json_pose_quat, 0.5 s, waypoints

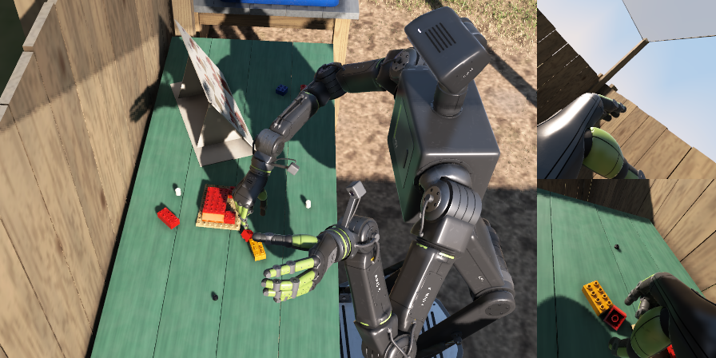R 444 -77 67, -10 13 -99, 71 71 2, 33, tips 15 13 125, 15 80 126, 6 43 75, -10 40 66, -21 39 59. L 433 445 622, 98 9 16, 14 -92 -35, 96, tips 15 12 123, 21 -106 124, 4 -106 125, -13 -107 122, -28 -104 102. Base. Camera 457 1074 1512, -3 -67 -74, -100 3 2
{"right": {"position": [0.444, -0.077, 0.067], "rotation": [0.073, -0.380, -0.921, -0.043], "gripper": 0.033, "thumb": [0.015, 0.013, 0.125], "index": [0.015, 0.080, 0.126], "middle": [0.006, 0.043, 0.075], "ring": [-0.010, 0.040, 0.066], "little": [-0.021, 0.039, 0.059]}, "left": {"position": [0.433, 0.445, 0.622], "rotation": [0.172, -0.641, 0.090, -0.743], "gripper": 0.096, "thumb": [0.015, 0.012, 0.123], "index": [0.021, -0.106, 0.124], "middle": [0.004, -0.106, 0.125], "ring": [-0.013, -0.107, 0.122], "little": [-0.028, -0.104, 0.102]}, "base": [0.000, 0.000, 0.000]}

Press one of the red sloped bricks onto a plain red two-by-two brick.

{"right": {"position": [0.435, -0.066, 0.050], "rotation": [0.059, -0.457, -0.886, -0.063], "middle": [0.006, 0.043, 0.074], "ring": [-0.010, 0.040, 0.065]}, "left": {"position": [0.433, 0.445, 0.623]}}
